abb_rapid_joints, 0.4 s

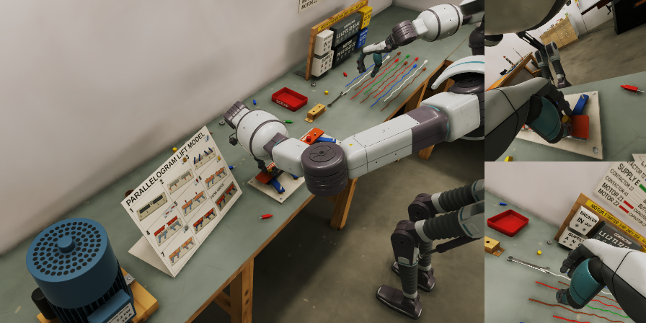R joints 114 79 -99 136 -137 71 -101, 583 -331 154, 0 1 -100, 97 -22 0, 39, tips 21 28 153, 34 87 155, 9 88 154. L joints 93 63 -77 86 110 -105 -127, 599 444 65, -4 -2 -100, 88 47 -5, 15, tips 21 -39 153, 35 -75 155, 9 -75 154. Torso joints 422. Base. Camera -5 1363 1085, 47 -58 -67, -78 -63 0
T_ROB_R: MoveAbsJ [114.3,79.2,-99.1,135.6,-136.7,70.9,-100.6], vmax, fine, tool0;
T_ROB_R: g_MoveTo 38.6;
T_ROB_R: Set_thumb [20.9,28.4,153.3];
T_ROB_R: Set_index [33.9,87.2,154.9];
T_ROB_R: Set_middle [9.2,87.5,154.3];
T_ROB_L: MoveAbsJ [93.4,62.5,-76.8,85.6,110.4,-105.2,-127.4], vmax, fine, tool0;
T_ROB_L: g_MoveTo 15.3;
T_ROB_L: Set_thumb [21.1,-39.3,152.6];
T_ROB_L: Set_index [34.6,-75.4,154.6];
T_ROB_L: Set_middle [9.0,-74.6,154.2];
Set_torso [422.5];
Set_base [0.0,0.0,0.0];

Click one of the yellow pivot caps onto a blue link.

T_ROB_R: MoveAbsJ [114.4,79.2,-99.1,135.6,-136.6,70.9,-100.6], vmax, fine, tool0;
T_ROB_R: Set_thumb [21.1,28.3,153.3];
T_ROB_R: Set_index [33.8,87.3,154.9];
T_ROB_R: Set_middle [9.2,87.6,154.3];
T_ROB_L: MoveAbsJ [95.2,64.0,-77.9,88.2,110.3,-104.0,-126.5], vmax, fine, tool0;
T_ROB_L: g_MoveTo 15.6;
T_ROB_L: Set_thumb [21.2,-39.8,153.2];
T_ROB_L: Set_index [34.6,-75.4,154.7];
T_ROB_L: Set_middle [9.0,-74.7,154.2];
Set_base [0.0,0.1,0.0];
